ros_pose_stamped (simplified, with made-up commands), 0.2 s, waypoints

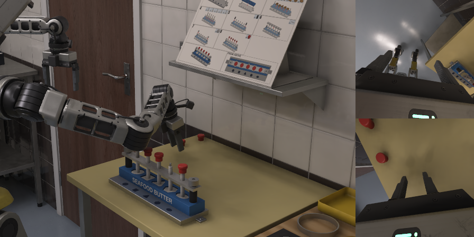R 529 -436 44, 26 -14 -96, -54 -84 -2, 40. L 401 -48 248, 0 0 -100, 0 -100 0, 110. Base. Camera -1106 -1205 757, 86 40 -32, 43 -90 0
right_pose: {position: {x: 0.5289, y: -0.4356, z: 0.0437}, orientation: {x: 0.948, y: -0.281, z: 0.145, w: 0.032}}
right_gripper: {position: 0.0404}
left_pose: {position: {x: 0.4010, y: -0.0482, z: 0.2483}, orientation: {x: 1.000, y: 0.001, z: 0.001, w: 0.000}}
left_gripper: {position: 0.1100}
base: {forward: 0.0000, left: 0.0000, turn_left: 0.000}

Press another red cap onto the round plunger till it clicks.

right_pose: {position: {x: 0.5771, y: -0.4176, z: 0.0446}, orientation: {x: 0.948, y: -0.290, z: 0.126, w: 0.033}}
left_pose: {position: {x: 0.4009, y: -0.0482, z: 0.2481}, orientation: {x: 1.000, y: 0.001, z: 0.000, w: 0.000}}
